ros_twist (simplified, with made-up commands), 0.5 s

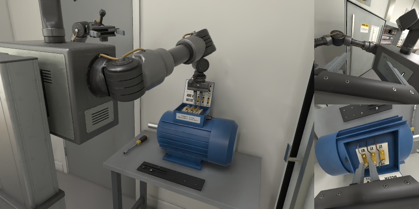R 671 -263 322, 2 -1 -100, -9 100 -1, 15. L 371 62 673, -46 -89 -7, -88 46 -6, 110. Base. Camera -394 -632 701, 81 47 -33, 51 -86 2

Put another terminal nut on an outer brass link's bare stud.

right_twist: {linear: {x: -0.183, y: 0.039, z: 0.023}, angular: {x: 0.00, y: -0.39, z: 0.28}}
right_gripper: {position: 0.019}
left_twist: {linear: {x: 0.000, y: 0.000, z: 0.000}, angular: {x: 0.00, y: 0.00, z: 0.00}}
left_gripper: {position: 0.110}
cmd_vel: {linear: {x: 0.000, y: 0.000}, angular: {z: 0.000}}
